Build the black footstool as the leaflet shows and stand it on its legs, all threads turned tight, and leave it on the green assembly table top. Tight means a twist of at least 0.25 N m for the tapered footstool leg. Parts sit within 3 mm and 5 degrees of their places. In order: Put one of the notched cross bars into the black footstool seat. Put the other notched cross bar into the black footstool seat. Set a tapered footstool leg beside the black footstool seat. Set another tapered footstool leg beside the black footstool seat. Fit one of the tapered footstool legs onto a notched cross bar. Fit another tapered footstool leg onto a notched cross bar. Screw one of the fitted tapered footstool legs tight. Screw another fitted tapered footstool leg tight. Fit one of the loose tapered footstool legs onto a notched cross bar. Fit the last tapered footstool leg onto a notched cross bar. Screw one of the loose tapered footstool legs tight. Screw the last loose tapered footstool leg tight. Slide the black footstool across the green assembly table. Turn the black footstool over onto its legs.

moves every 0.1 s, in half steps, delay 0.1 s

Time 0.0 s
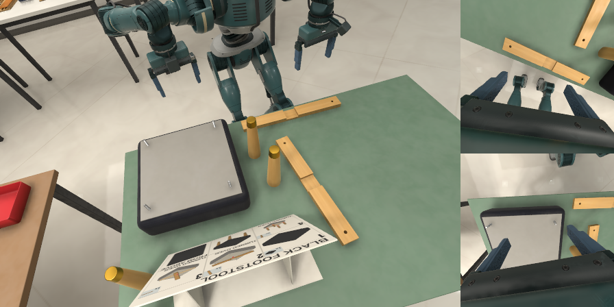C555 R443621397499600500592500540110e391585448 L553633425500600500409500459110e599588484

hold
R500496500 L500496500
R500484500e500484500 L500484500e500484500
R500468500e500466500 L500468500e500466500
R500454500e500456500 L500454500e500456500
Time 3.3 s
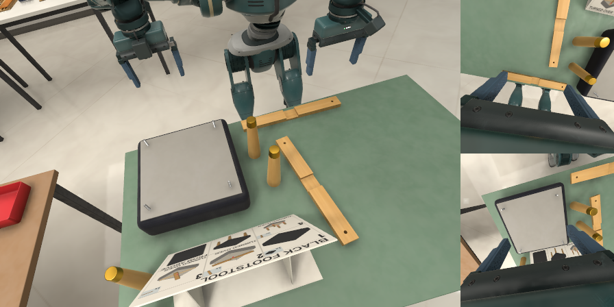C555 R439596377499600500598500521110e398560436 L553608383500600500403500478110e610564430

hold
hold
R517506497500510500465 L499516513500492500465
R541516492499526499500 L498536526500480500500
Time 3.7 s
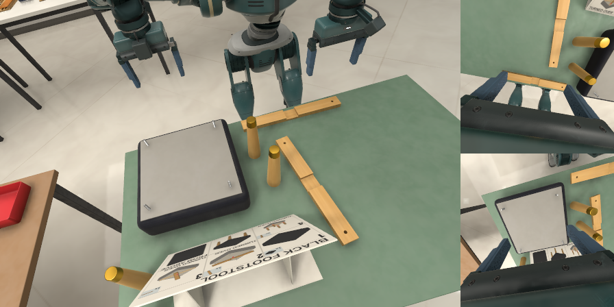C555 R440596376499600500598500520108e398560436 L553609383500600500403500477110e610564430

R573528484496546499500 L497560541500460500500
R594536480494564497500 L494580555500442500500
R607540478494578494500e546468455 L493592565500430500500
R608540477494586492500 L493592568500424500500
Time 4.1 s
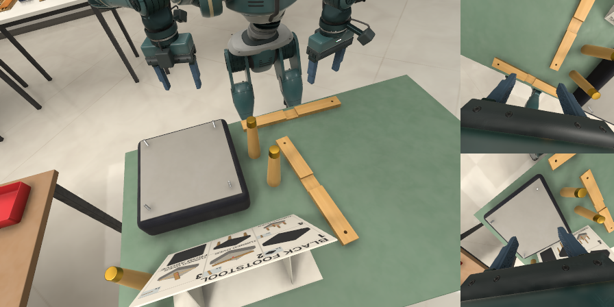C555 R457603373500600497598500482075e404557430 L552623393501600500416500446075e615569432

R608540477493592490500 L492592569501420501500
R608542477494594489500 L491592567501420501500
R611542476495596487500e574478449 L491594567500420500500
R611542476494600486500e582478452 L491594567500420500500
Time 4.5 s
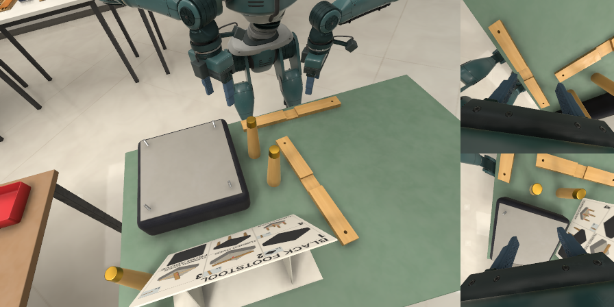C555 R480612368502600492563492423075e417551419 L550644408501600500461500408075e619577434

R608540477495600485500e584484456 L493590565500426500500
R607540475495600482500e590490459 L493586562501434501500
R610542475497600480500e595496461 L494566550500452503500
R610542475497596480500e598502467 L496542533500472500500
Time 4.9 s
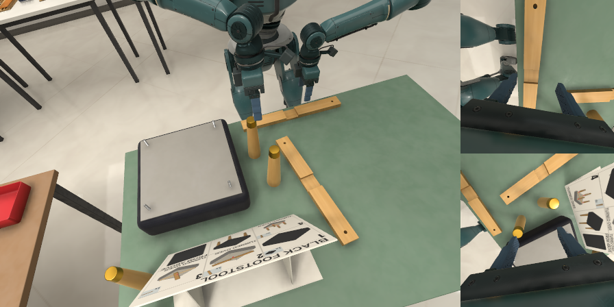C555 R504621363505599486492486401075e436547409 L548663422500600501512500401075e620589435

R610540475498592479500e604506472 L499520516500486500500
R606542477498590479500
R590554478498584479500 L500500500
R570568482498576479500e570542482
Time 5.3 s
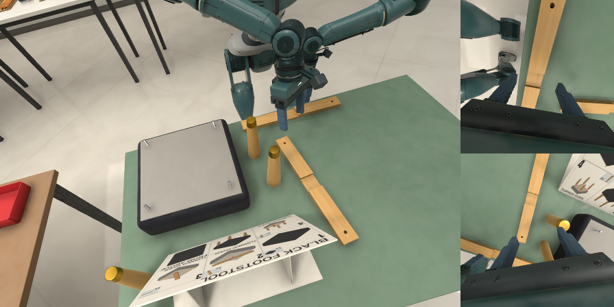C555 R527631358507598480429491430075e459549403 L548667425500600500521500402075e620593435

R539588488500562483500e542560479
R517604494498546487500e516578477
R504612496498524493500
R500610497e512576487
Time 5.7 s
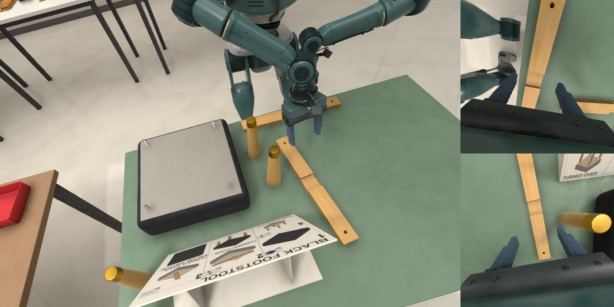C555 R535651357509597476407500464075e469561398 L547667425500600500521500402075e620593435

R500584500e505566491
R499554499
R497528497
hold
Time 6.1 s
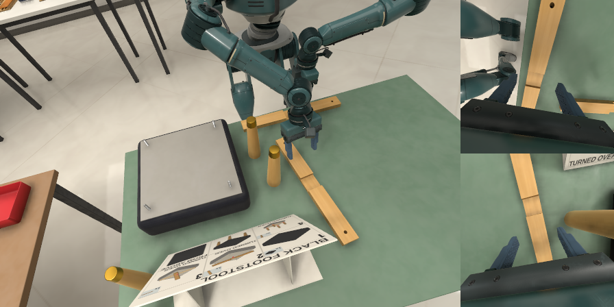C555 R535667356509597476406500465075e471575396 L547667425500600500521500402075e620593435

hold
hold
R503512497 L501514499
R504530496 L503532500
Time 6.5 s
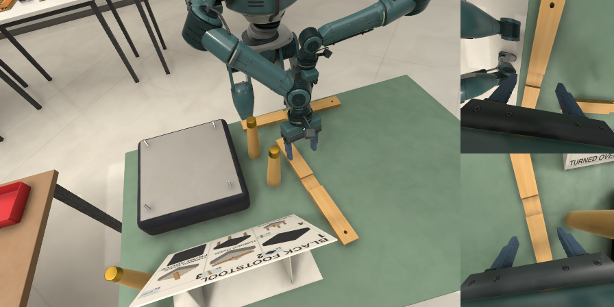C555 R535668356509597476406500465075e471576396 L547667425500600500521500402075e620593435

R508554491 L503554500
R510568487 L503570500500498500500
R510570487 L504572501
R508562489 L501564501500498500500
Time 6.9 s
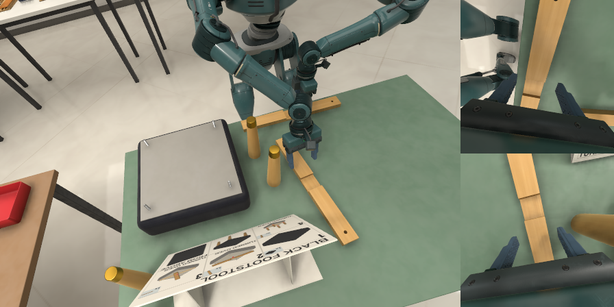C555 R537680354509597476406500465075e475585397 L548680425500600500522500402075e619599436

R504552490 L500554500
R504542490 L500544500e490518502
R503528491 L500530500
R501518496 L500518500
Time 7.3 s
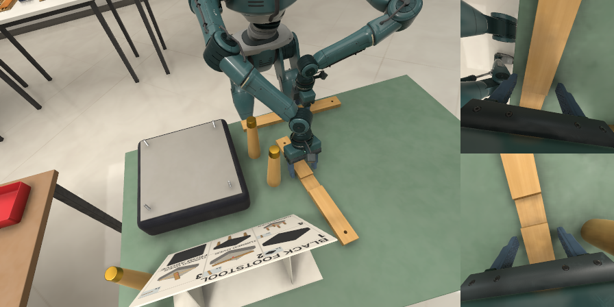C555 R538691352509597476406500465075e480595399 L549691425500600500522500402075e617606437

R500508497
L500502500
hold
hold
R501502501500498500460 L500500500500500500460
